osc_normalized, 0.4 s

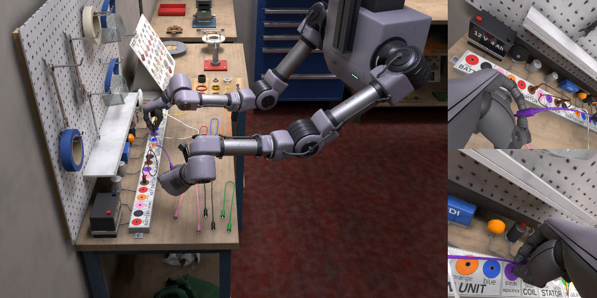R 647 -382 62, 6 -3 -100, 75 -66 7, 2, tips 15 39 124, 21 55 125, 5 56 125, -12 43 56, -28 40 51. L 673 2 119, -30 -86 -42, -86 5 51, 1, tips 15 -34 108, 22 -55 109, 5 -45 63, -12 -42 56, -28 -40 51. Base. Camera 946 1152 1000, -30 -77 -56, -93 36 0

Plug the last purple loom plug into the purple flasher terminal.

[-0.027, 0.016, -0.088, 0.000, 0.000, 0.000, 1.00, 0.001, 0.006, -0.007, -0.003, -0.004, -0.006, 0.000, 0.000, 0.000, 0.000, 0.000, 0.000, 0.000, 0.000, 0.000, 0.000, 0.000, 0.000, 0.000, 0.000, 0.000, 0.99, 0.000, 0.000, 0.000, 0.000, 0.000, 0.000, 0.000, 0.000, 0.000, 0.000, 0.000, 0.000, 0.000, 0.000, 0.000, 0.000, 0.000, 0.000]
